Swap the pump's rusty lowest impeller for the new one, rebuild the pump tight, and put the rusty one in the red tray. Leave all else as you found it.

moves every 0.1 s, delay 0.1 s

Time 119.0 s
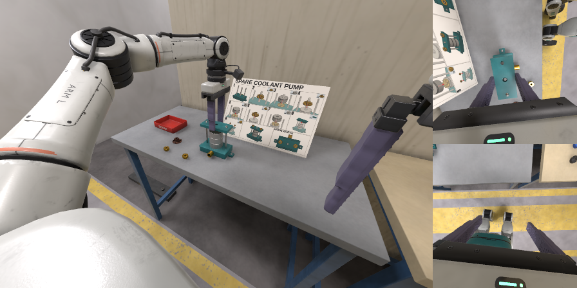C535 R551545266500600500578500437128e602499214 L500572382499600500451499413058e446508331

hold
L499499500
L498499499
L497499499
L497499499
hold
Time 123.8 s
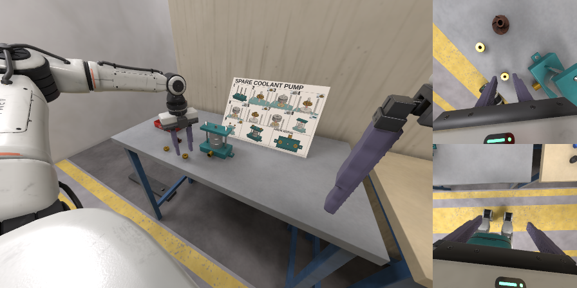C535 R551545266500600500578500437128e602499215 L467594369500600500586500551044e410513322

L500504500
L500512500
L500516499
L500515499
L501510500500500500470
L500505500
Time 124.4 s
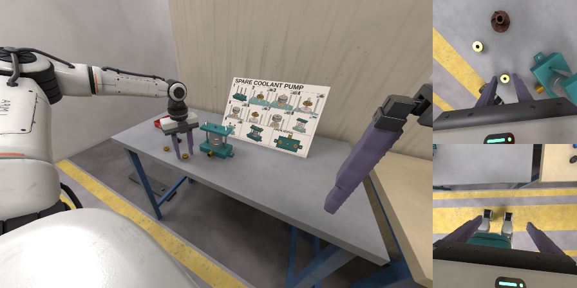C535 R551545266500600500578500437128e602499215 L467600369500600500586500551044e411515323

hold
L500500500
hold
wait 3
L500488500500497500500e497500498
L500474500500493500500
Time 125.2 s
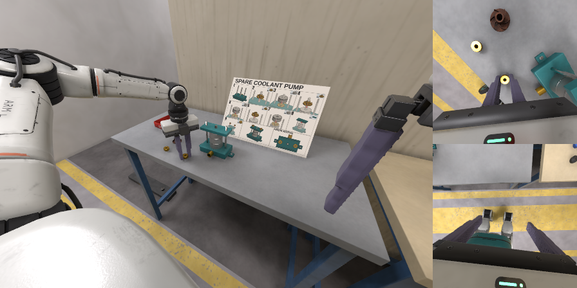C535 R551545266500600500578500437128e602499215 L467601369500600500586500551024e411515323

L500460500500489500500
L501450500500486500500
L503445500500483500500
L507446501500482501500
L518452503500481501500
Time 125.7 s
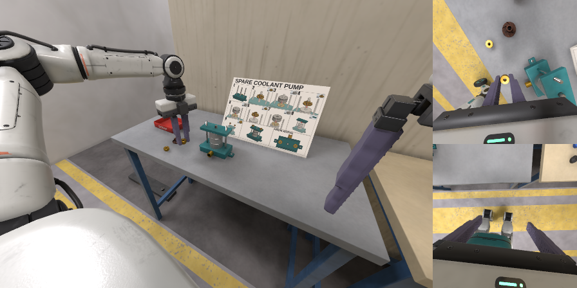C535 R551545266500600500578500437128e602499215 L468576369500600500570499572024e413505319

L530460505500480500500
L541474508500480500500
L549486509500481500500
L554495510500482499500e548498514
L554499510501484499500e544511518
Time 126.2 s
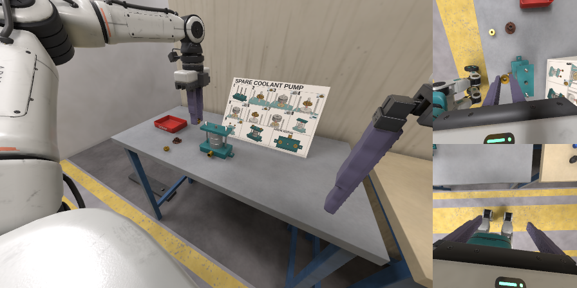C535 R551545266500600500578500437128e602499215 L485561372499600500542501591024e431495321

L549501509501485499500e541515516
L541503508501487499500e537512511
L527508505500490499500
L513512503500492499500
L504509502
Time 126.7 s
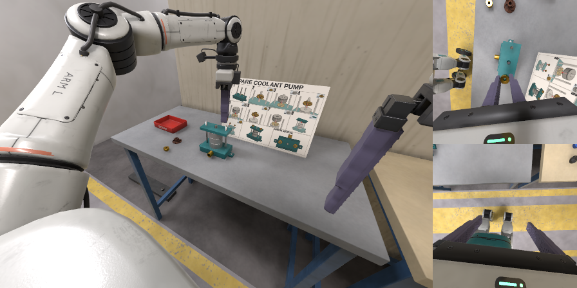C535 R551545266500600500578500437128e601499215 L509562376500600499517501599024e453501328

L501504500501499500500
hold
hold
hold
hold
L500501500
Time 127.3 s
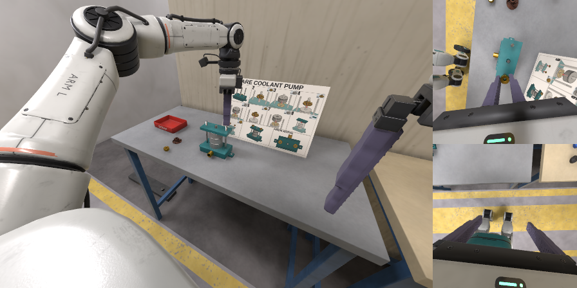C535 R551545266500600500578500437128e602499215 L510564377500600500513500599024e453501328

L500503501
L500505501
L500505500
L500504499
L500504500
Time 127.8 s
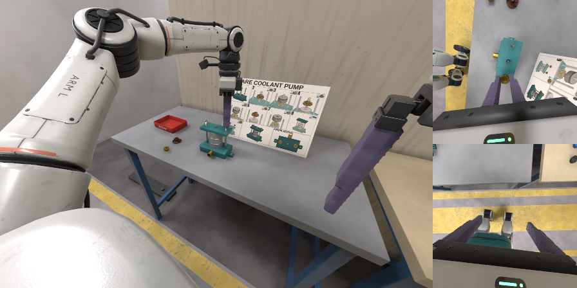C535 R551545266500600500578500437128e602499215 L510567377500600500513500599024e453502328

L500504501
L500505500
L500505500
L500504500
L500504500
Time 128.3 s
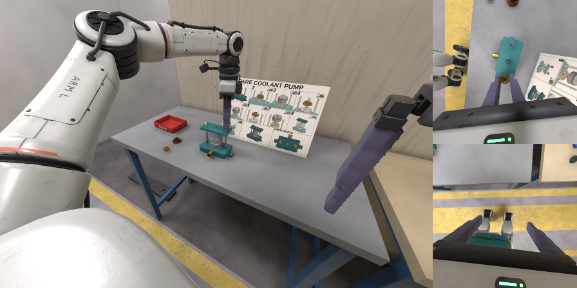C535 R551545266500600500578500437128e602499215 L510569377500600500513500599024e453503329

L500504500
hold
hold
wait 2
L500501501500522500500
L500501501500545500500
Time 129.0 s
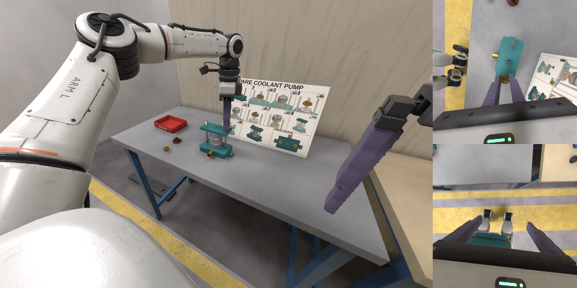C535 R551545266500600500578500437128e602499215 L510570377500600500513500599024e452503329

L500501501500553500500
L500501501500553500500
L500501501500553500500
L500501501500554500500
L500501501500554500500
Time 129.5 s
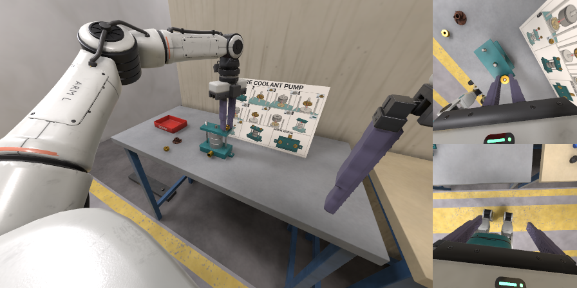C535 R551545266500600500578500437128e602499215 L510570377500600500592500540023e451506331

L500501501500553500500
L500501501500553500500
L500501501500554500500
L500501501500554500500
L500501501500553500500
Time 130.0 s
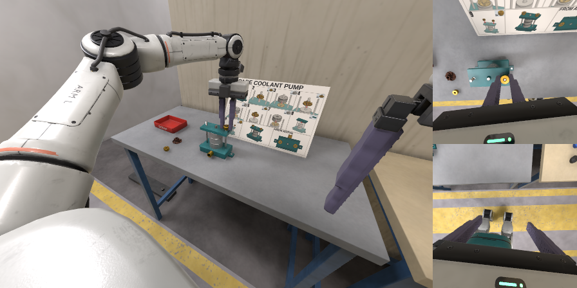C535 R551545266500600500578500437128e602499215 L510570377500600500582500443023e450509332

L500501501500553500500e498509504
L500501501500554500500
L500501501500554500500
L500501501500553500500
L500501501500553500500e500497498
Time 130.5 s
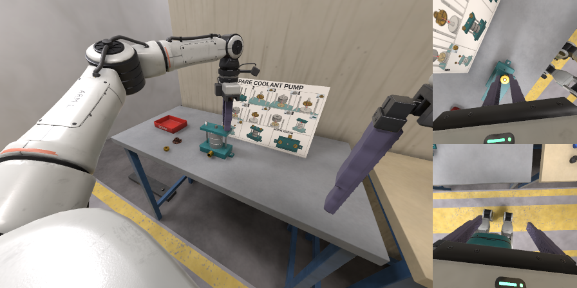C535 R551545266500600500578500437128e602499215 L510570377500600500496500400023e450512334

L500501501500554500500
L500501500500554500500
L500501500500553500500e499500500
L500501500500553500500
L500501500500553500500
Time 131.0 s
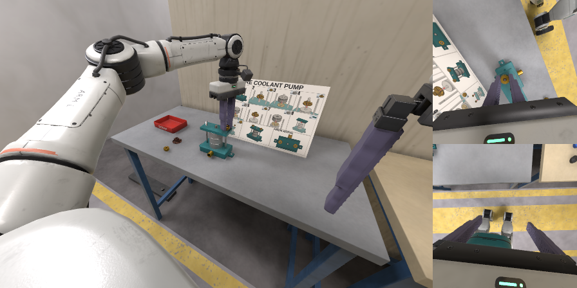C535 R551545266500600500578500437128e602499215 L510570377500600500413500450023e450512333

L500501500500554500500
L500501500500554500500e500498499
L500501500500553500500
L500501500500550500514
L500501500500534500511
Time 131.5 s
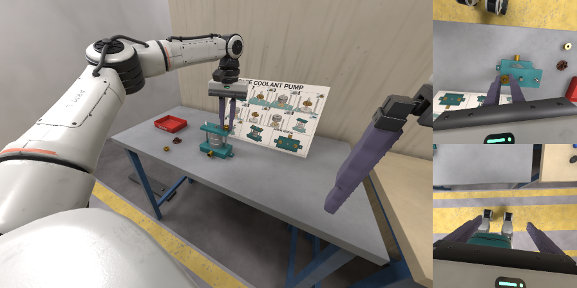C535 R551545266500600500578500437128e602499215 L510570377500600500408500538023e450512333

L500501500500512500500
L500500500500482500500
L500499500500458500500
L500499500500447500500
L500500500500445500500
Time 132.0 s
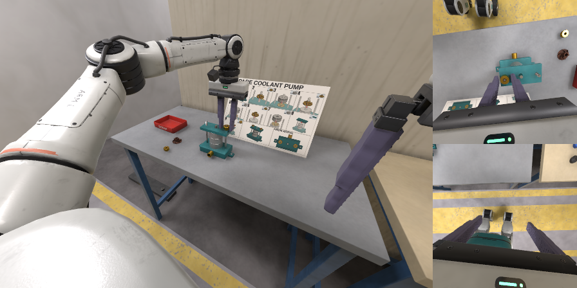C535 R551545266500600500578500437128e602499215 L510571377500600500407500537034e450511333

L500500500500445500500
L501500500500446500500
L500500500500446500500
L500500500500445500500
L500500500500445500500
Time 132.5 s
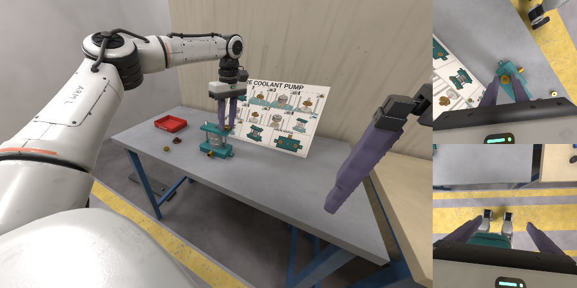C535 R551545266500600500578500437128e602499215 L510571377500600500427500432034e450508331

L500500500500445500500
L500500500500445500500
L500499500500445500500
L500500500500446500500
L500500500500446500500
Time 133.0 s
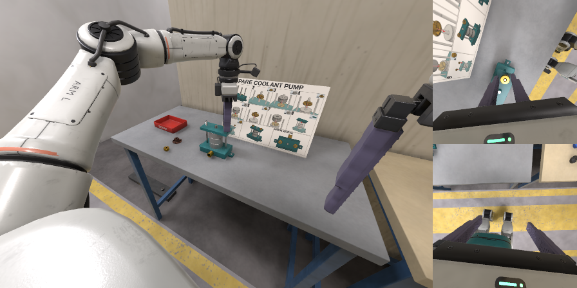C535 R551545266500600500578500437128e602499215 L510571377500600500512500401034e451505330

L500500499500445500500
L500500500500445500500e501499500
L500500500500445500500
L500500500499445500500e500502501
L500499499500446500500
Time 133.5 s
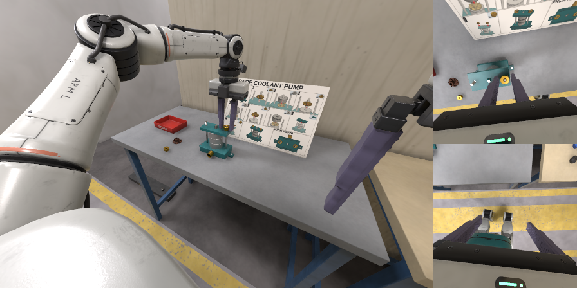C535 R551545266500600500578500437128e602499215 L510571377500600500595500470034e452504329

L500500500500445500500e500499499
L500500500500445499500e499502501
L500500500500445500500
L500500500500446500500e499502501
L501499500500446500500
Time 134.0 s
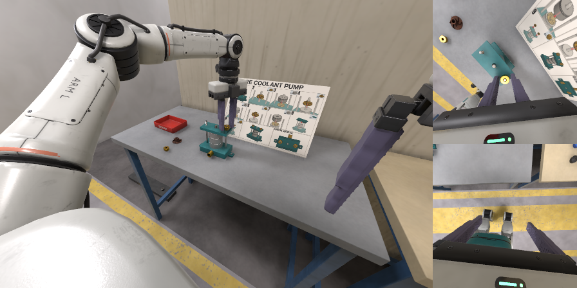C535 R551545266500600500578500437128e602499214 L510570377500600500581500558034e453503329

L499501500500445500500e499499500
L500500500500448500480e498501500
L500500500500465499500
L500500500500484500500
L500500500500495500500
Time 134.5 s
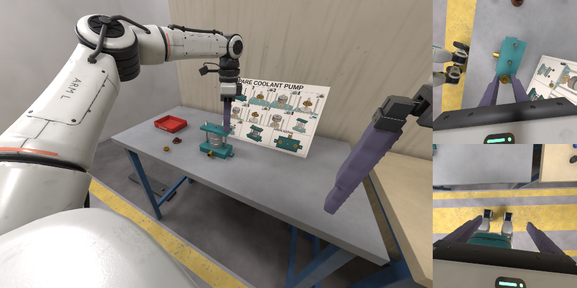C535 R551545266500600500578500437128e602499215 L510571377500600500504500600034e452504329

hold
hold
hold
hold
L500500500500523500500
L500500500500546500500
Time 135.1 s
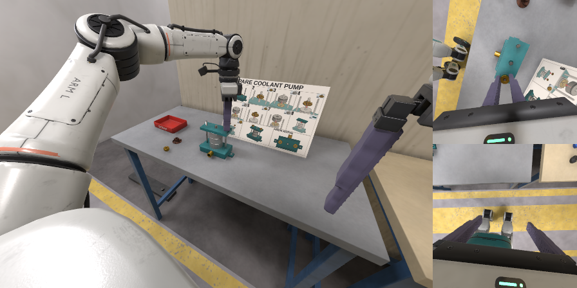C535 R551545266500600500578500437128e602499215 L510570377500600500504500600024e452503329

L500500500500554500500
L500500500500555500500
L500500500500555500500
L500500500500555500500
L500500500500555500500
